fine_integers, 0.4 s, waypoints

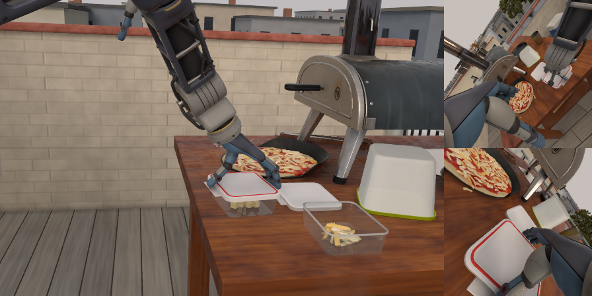R 763 134 39, -5 2 -100, 99 12 -5, 81, tips 12 -25 94, 18 104 95, 4 104 96, -11 104 93. L 581 265 313, 0 0 -100, -100 0 0, 81, tips 13 10 103, 18 -89 104, 3 -89 105, -11 -90 102. Camera 559 -682 345, 19 95 -26, 98 -18 5
76318,13386,3901,-20535,-23108,361,8060,1179,-2526,9421,1801,10355,9520,351,10378,9595,-1093,10424,9289,58097,26489,31342,22199,-22207,-20,8060,1259,1027,10332,1776,-8898,10428,337,-8946,10526,-1057,-9013,10209

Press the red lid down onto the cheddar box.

76292,13484,5887,-20510,-23113,-492,8060,1230,-1938,9855,1802,9589,10018,350,9673,10121,-1095,9619,9864,58116,26437,31338,22211,-22213,-9,8060,1259,1027,10332,1776,-8898,10428,337,-8946,10526,-1057,-9013,10209
